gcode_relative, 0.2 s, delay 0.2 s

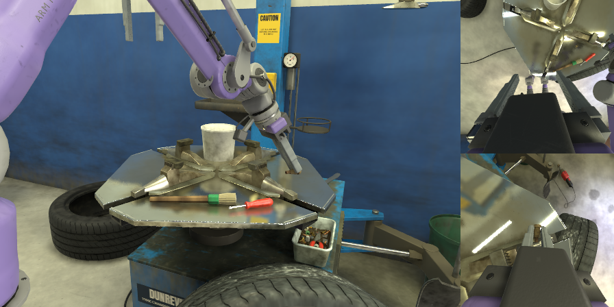R 534 -435 270, 32 -43 -85, -73 -68 7, 14. L 494 -43 570, 0 0 -100, 0 -100 0, 80. Camera -224 -559 519, 89 35 -28, 37 -93 2

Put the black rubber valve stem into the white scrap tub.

T1 G91 G1 X-1.4 Y-25.1 Z1.9 A0.2 B-1.4 C7.5 S0.0
